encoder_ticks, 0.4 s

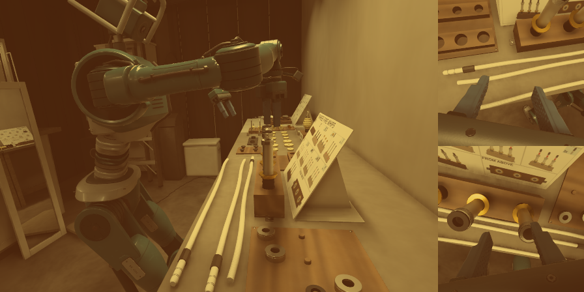R joints 94 28 -81 92 -87 100 56, 481 -103 272, 1 0 -100, 14 -99 0, 54. L joints 110 84 -101 127 -85 67 5, 408 280 265, 37 -31 -87, -63 -78 1, 60. Torso joints 415. Base. Camera 229 -871 388, 10 97 -23, 99 -12 -7
3113,2371,1128,3091,1060,3191,2680,54,3298,3005,898,3497,1082,2806,2101,60,415,0,0,2048

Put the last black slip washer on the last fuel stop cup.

3089,2552,1125,3183,1056,3180,2612,54,3296,3006,896,3498,1080,2804,2101,60,415,0,0,2048
